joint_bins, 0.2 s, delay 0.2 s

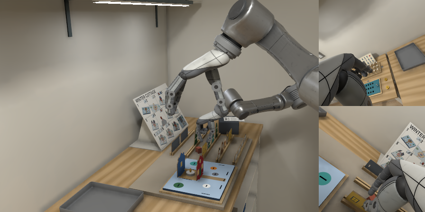R joints 6 50 -26 112 15 -67 57, 572 -416 902, 3 -1 -100, 96 -28 4, 4, tips 16 35 134, 17 65 135, 7 47 80, -11 43 71. L joints 56 66 -35 133 61 -96 68, 589 251 1249, 0 0 -100, -100 0 0, 104, tips 9 10 133, 25 -112 135, 6 -113 135, -11 -113 131. Torso joints 850. Base. Camera 574 996 1465, 14 -95 -27, -99 -13 -3

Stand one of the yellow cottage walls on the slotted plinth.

128 126 126 123 127 131 127 9 128 129 128 128 126 128 128 128 128 128 128 128 128 128 128 128 128 128 128 255 128 128 128 128 128 128 128 128 128 128 128 128 128 128 128 128
